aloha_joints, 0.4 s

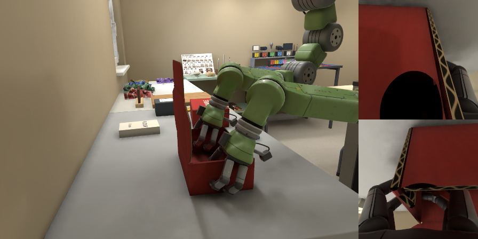R joints -19 -24 56 69 144 91 84, 522 -85 25, 42 -1 -91, 3 100 0, 9, tips 19 -12 127, 18 13 127, -18 12 129, -18 -11 128. L joints -8 -26 47 78 20 -84 -56, 525 151 15, 48 1 -88, -1 100 1, 4, tips 19 13 131, 18 -7 130, -18 -8 130, -18 13 130. Torso joints 728. Base. Camera 666 675 346, -10 -96 -28, -99 12 -4
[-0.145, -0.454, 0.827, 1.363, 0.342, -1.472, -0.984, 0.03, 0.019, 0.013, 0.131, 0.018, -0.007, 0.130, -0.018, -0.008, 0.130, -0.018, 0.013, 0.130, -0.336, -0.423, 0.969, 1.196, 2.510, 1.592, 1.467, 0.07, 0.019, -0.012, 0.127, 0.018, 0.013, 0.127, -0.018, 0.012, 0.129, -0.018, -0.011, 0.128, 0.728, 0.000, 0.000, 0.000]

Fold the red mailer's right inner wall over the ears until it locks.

[-0.147, -0.461, 0.801, 1.367, 0.318, -1.413, -0.999, 0.00, 0.019, -0.001, 0.121, 0.018, 0.011, 0.116, -0.018, 0.011, 0.116, -0.018, -0.007, 0.117, -0.356, -0.447, 0.924, 1.242, 2.525, 1.470, 1.549, 0.00, 0.019, -0.008, 0.125, 0.018, 0.006, 0.123, -0.018, 0.003, 0.123, -0.018, -0.001, 0.124, 0.727, 0.000, 0.000, 0.000]
